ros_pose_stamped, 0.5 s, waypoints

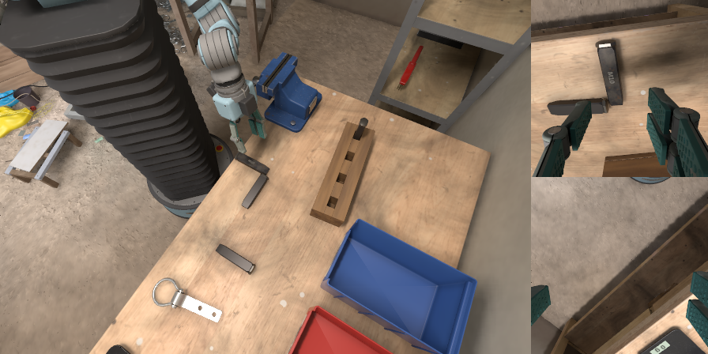R 553 -212 246, 0 0 -100, 0 100 0, 120. L 411 337 106, 24 11 -97, -61 79 -6, 54. Camera 793 313 662, -43 6 -90, 23 97 -5
right_pose: {position: {x: 0.5528, y: -0.2121, z: 0.2461}, orientation: {x: 0.000, y: -1.000, z: 0.001, w: 0.000}}
right_gripper: {position: 0.1200}
left_pose: {position: {x: 0.4109, y: 0.3373, z: 0.1056}, orientation: {x: -0.324, y: 0.937, z: 0.013, w: 0.131}}
left_gripper: {position: 0.0544}

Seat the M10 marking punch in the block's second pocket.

right_pose: {position: {x: 0.5523, y: -0.2117, z: 0.2464}, orientation: {x: 0.000, y: -1.000, z: 0.000, w: 0.000}}
left_pose: {position: {x: 0.4045, y: 0.3068, z: 0.0709}, orientation: {x: -0.384, y: 0.916, z: 0.047, w: 0.108}}
